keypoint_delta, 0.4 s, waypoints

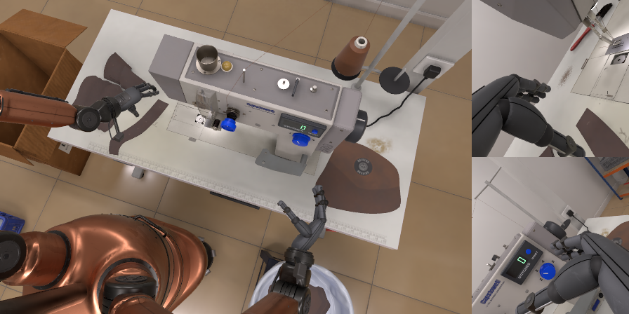R 139 721 102, -36 -11 93, 90 22 38, 81, tips 13 -10 103, 18 89 104, 3 90 105, -11 90 102. L -296 955 438, 25 94 25, -66 35 -66, 81, tips 13 10 103, 18 -89 104, 3 -90 105, -11 -90 102. Camera 1801, -1 97 26, 100 1 0

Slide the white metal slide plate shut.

L505497495504500513508491504t500500500
